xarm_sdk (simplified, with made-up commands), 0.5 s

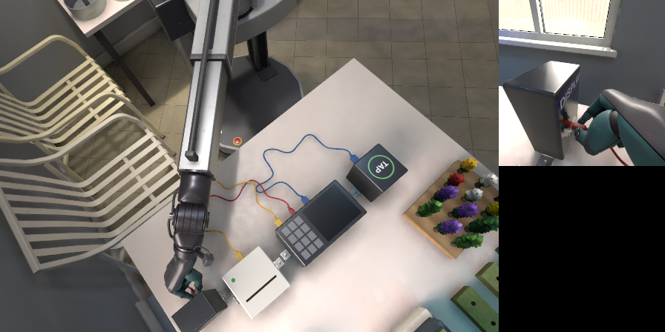R 800 -527 47, 55 4 -84, 8 -100 0, 0, tips 14 43 120, 16 63 122, 7 32 70, -8 28 64, -17 31 56. Base. Camera 879 -308 906, -34 8 -94, 49 86 -10
arm.set_servo_cartesian([800.1, -527.2, 47.1, 179.8, -33.3, 5.0])
arm.set_gripper_position(0)
arm.move_thumb(13.8, 42.9, 119.8)
arm.move_index(15.5, 63.2, 122.4)
arm.move_middle(6.8, 32.2, 70.0)
arm.move_ring(-7.5, 28.3, 64.1)
arm.move_little(-16.8, 30.7, 56.4)
base.move(0.0, 0.0, 0.0)

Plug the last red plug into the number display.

arm.set_servo_cartesian([799.8, -527.9, 45.5, 179.7, -33.5, 9.2])
arm.move_thumb(19.1, 67.4, 106.5)
arm.move_index(21.5, 31.4, 109.4)
arm.move_middle(6.7, 32.1, 70.7)
arm.move_ring(-7.8, 28.4, 63.0)
arm.move_little(-16.6, 30.8, 57.4)
base.move(0.1, -0.1, 0.0)
